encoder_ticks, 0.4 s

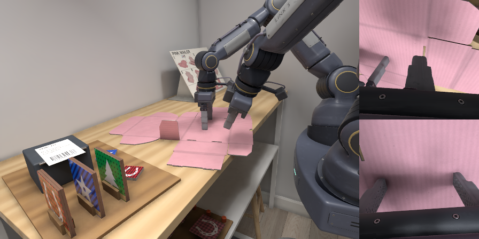R joints -11 41 16 92 -34 61 35, 480 -61 15, 1 0 -100, -15 99 0, 100. L joints -22 8 6 132 -42 28 67, 367 82 67, 41 -20 -89, -9 96 -26, 0. Torso joints 435. Base. Camera 227 693 303, 42 -85 -33, -91 -42 -6
1925,2520,2229,3093,1665,2739,2448,100,1800,2136,2121,3554,1575,2362,2815,0,435,0,0,2048

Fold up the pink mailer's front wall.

1927,2531,2223,3100,1659,2723,2453,100,1490,2269,2185,3618,1296,2590,3419,0,434,0,0,2048
